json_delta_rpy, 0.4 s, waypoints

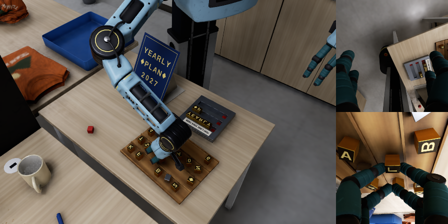R 335 -406 41, -42 -4 -91, 12 -99 -1, 16, tips 19 -15 130, 19 17 131, -19 6 127, -19 -6 127. L 511 37 360, 0 0 -100, 0 -100 0, 112, tips 19 66 131, 19 -66 131, -19 -66 131, -19 66 131. Base. Camera 811 -626 836, -59 32 -75, 47 88 0

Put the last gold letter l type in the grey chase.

{"right": {"position": {"x": -14.3, "y": 33.6, "z": 31.9}, "rotation": {"roll": -1.2, "pitch": 0.1, "yaw": 2.1}, "grip": 0.01, "thumb": {"thumb_x": -0.1, "thumb_y": 14.1, "thumb_z": -5.6}, "index": {"index_x": 0.0, "index_y": -23.0, "index_z": -10.0}, "middle": {"middle_x": 0.0, "middle_y": -9.7, "middle_z": -4.7}, "ring": {"ring_x": 0.0, "ring_y": 9.0, "ring_z": -4.0}}, "left": {"position": {"x": -0.2, "y": 0.3, "z": 0.1}}, "base": {"forward": 0.0, "left": 0.1, "turn_left": 0.0}}
